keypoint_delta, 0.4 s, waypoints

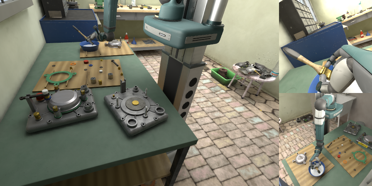R -391 366 1177, -91 41 0, -2 -6 100, 11, tips 17 28 108, 18 63 109, 6 45 62. Base. Camera 1251, 3 59 81, 100 -6 0

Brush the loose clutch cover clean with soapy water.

R500465496499501514500502491t500511493i503484491m500500500 B500500500
